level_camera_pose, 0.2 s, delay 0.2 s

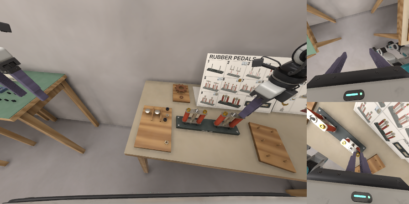R 394 361 256, 0 100 0, 91 0 41, 15. L -459 269 277, 0 100 0, 98 0 -20, 92. Base. Head -1 48. Camera 498, 0 75 67, 100 0 0
R598590314500600500591500541015 L385567319500600500598500480092 B500500500 E500500

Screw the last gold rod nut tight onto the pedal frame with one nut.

R598591314500600500600500503000
